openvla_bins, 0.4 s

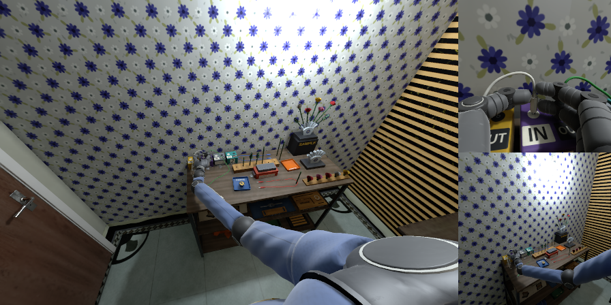R -214 11 1259, -3 -57 82, 100 -2 3, 7, tips 0 -17 159, 15 10 161, -15 16 160. Base. Head -20 38. Camera 898, 0 -78 -62

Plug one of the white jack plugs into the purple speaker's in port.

128 128 128 128 128 128 0 128 131 126 128 126 126 128 126 127 128 128 128 128 128
